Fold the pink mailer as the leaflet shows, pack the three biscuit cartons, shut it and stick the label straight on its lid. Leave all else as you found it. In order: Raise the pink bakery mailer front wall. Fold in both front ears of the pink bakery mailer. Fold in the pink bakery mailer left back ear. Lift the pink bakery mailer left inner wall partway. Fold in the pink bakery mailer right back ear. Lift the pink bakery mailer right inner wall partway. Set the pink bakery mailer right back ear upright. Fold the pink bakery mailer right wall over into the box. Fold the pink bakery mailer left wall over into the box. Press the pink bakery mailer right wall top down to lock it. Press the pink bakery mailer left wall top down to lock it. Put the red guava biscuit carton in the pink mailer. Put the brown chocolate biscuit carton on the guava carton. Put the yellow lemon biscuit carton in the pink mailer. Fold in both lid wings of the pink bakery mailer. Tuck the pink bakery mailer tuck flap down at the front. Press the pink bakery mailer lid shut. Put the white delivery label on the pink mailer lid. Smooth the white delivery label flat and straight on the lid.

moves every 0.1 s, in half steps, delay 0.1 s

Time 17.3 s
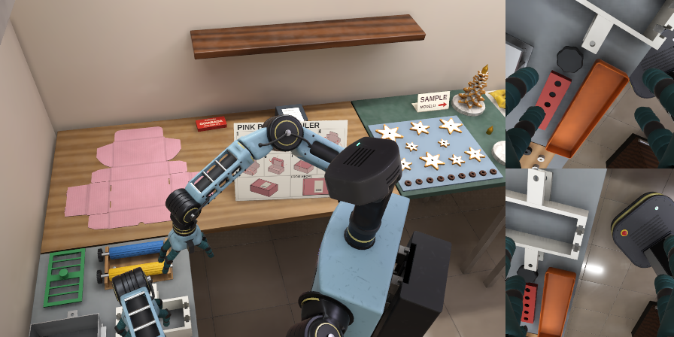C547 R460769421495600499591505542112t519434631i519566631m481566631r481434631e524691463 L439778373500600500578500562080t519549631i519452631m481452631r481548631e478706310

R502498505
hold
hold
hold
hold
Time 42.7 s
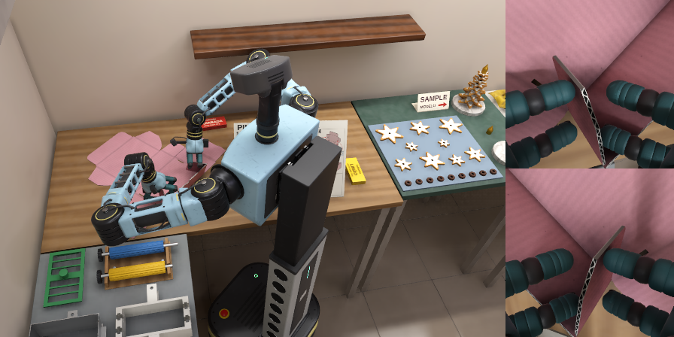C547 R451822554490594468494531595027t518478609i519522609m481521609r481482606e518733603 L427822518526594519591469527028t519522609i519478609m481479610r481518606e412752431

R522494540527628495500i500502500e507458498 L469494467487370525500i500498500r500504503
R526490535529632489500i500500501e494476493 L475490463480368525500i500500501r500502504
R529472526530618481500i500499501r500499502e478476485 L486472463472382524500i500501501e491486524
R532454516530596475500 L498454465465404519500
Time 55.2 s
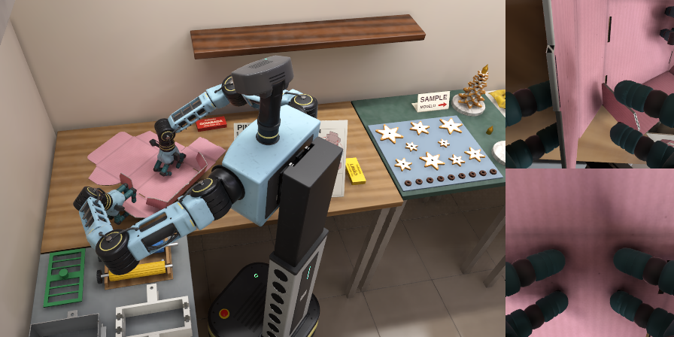C547 R426836562500600500557501582031t518476609i519523609m481523609r481476609e493748581 L400815506538575554543434561030t519523609i519477610m481477609r481523609e418752414

L549454569508500495500
Rr500496504 L542468560506500496500
L530480541
Rt500497502 L507484511498500499500
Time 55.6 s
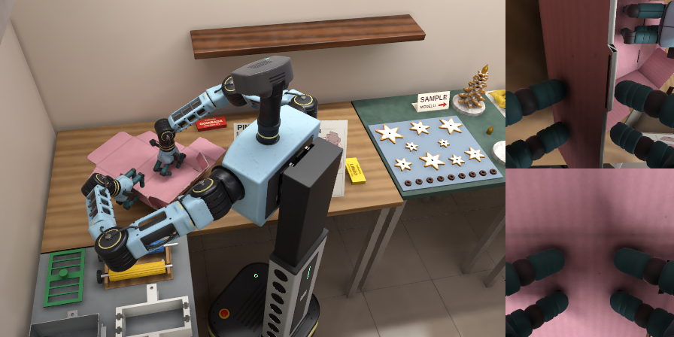C547 R426836562500600500557501582031t518476609i519523609m481523609r481476609e493748581 L407807516540572557541430559030t519523609i519477610m481477609r481523609e417753417

L483484477492502505500i500500499
Rr500497504 L459480443483502511500
L441476417477500517500
Rm500506504 L442478421477500515500
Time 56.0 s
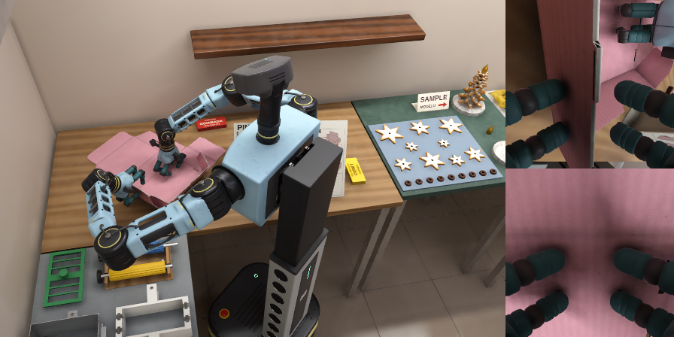C547 R426836562500600500557501582031t518476609i519523609m481523609r481476609e493748581 L406805513539574555543433561031t519523609i519477610m481477609r481523609e417751416

L460486445483500511500
Rt501497502r500497503
Rr500498503
hold
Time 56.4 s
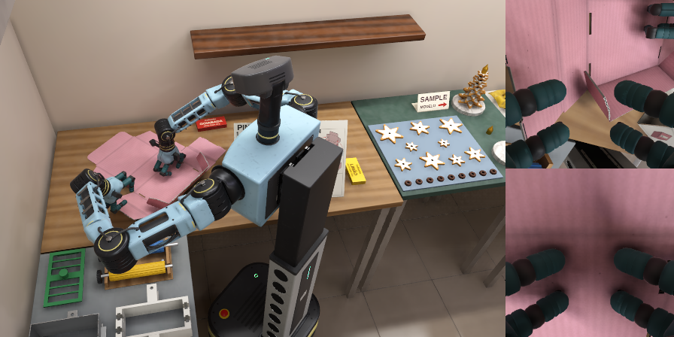C547 R426836562500600500557501582031t519476609i519524609m481523609r481476609e493748581 L398803503533582547547442567030t519523609i519477609m481477609r481523609e419748412

hold
R507502505t499497502m500506503 L519486528480502514500t500504503i500496502m500496503r500504503
R507482511 L539474557463502527500t500515513i500483515m500483516r500517516e467488560
R511454534500500500500t499498502i500500501r500499503 L556472591458504534500t500523521i500475521m500475522r500525522
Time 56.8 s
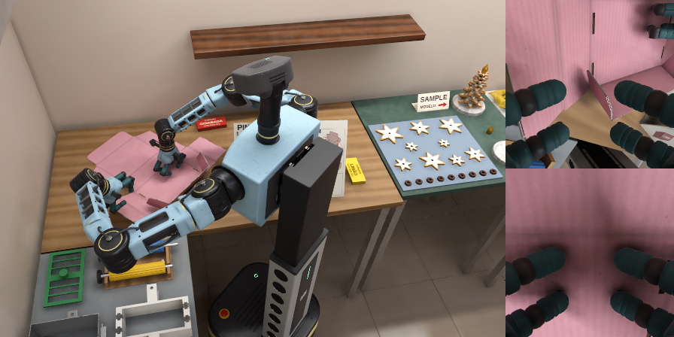C547 R426836562500600500557500582031t520476609i519524610m481524610r481476610e493748581 L399802503532583545548444568031t519524609i519476610m481477609r481524609e418748413

R516430561497500503500i500498499m500502501r500499501 L569478608463504531500t500518517i500479518r500521518
R532426588491500507500t500506497i500491495m500490495r500508495e553452564 L576488619471508526500t500510509
R546440606483498511500t500502498i500499499m500498498r500500498e582464579 L579496622477508523500t500504503
R559458619475496516500m500498498r500500498 L578500624478510520500
